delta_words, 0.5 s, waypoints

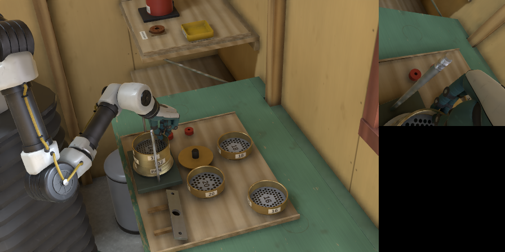R -145 910 1180, -4 100 -2, 63 4 77, 0, tips 15 39 124, 25 50 126, 7 52 125, -10 43 56, -22 42 51. Base. Camera 1820, -4 60 80, 100 7 0

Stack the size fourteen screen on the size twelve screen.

R right 3 up 39 near 3 tipaway 0 open 14t500491500i499514500m499512500r500498504l500498504 B500501500
